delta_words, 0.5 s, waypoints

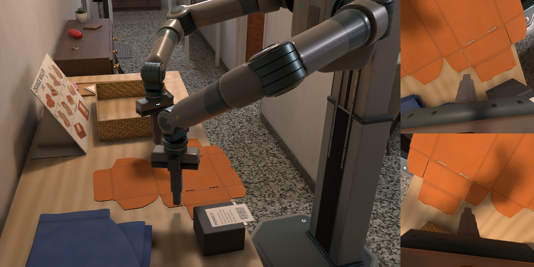R -157 748 1419, 1 100 0, -83 1 -55, 0. L -65 747 1047, 1 100 0, 99 -1 -11, 0. Base. Camera 788, 0 45 89, 100 0 0

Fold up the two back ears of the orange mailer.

R right 1 down 29 near 1 tipleft 1 open 1 L right 1 down 30 near 2 tipaway 0 B500500500
